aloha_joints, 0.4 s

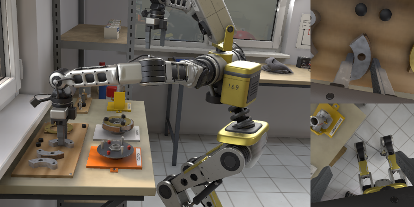R joints 137 2 -95 77 -44 98 -104, 336 60 284, 0 0 -100, 0 -100 0, 110. L joints 14 101 -29 71 106 -80 11, 305 650 20, 0 0 -100, 57 -82 0, 30. Torso joints 240. Base. Camera -496 1371 502, 50 -81 -31, -84 -54 7
[0.243, 1.770, -0.510, 1.246, 1.841, -1.393, 0.188, 0.27, 2.386, 0.031, -1.651, 1.337, -0.763, 1.708, -1.812, 1.00, 0.240, 0.000, 0.000, 0.000]

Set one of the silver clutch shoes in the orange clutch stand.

[0.248, 1.782, -0.498, 1.248, 1.845, -1.413, 0.189, 0.00, 2.387, 0.033, -1.651, 1.340, -0.763, 1.707, -1.811, 1.00, 0.240, 0.000, 0.000, 0.000]
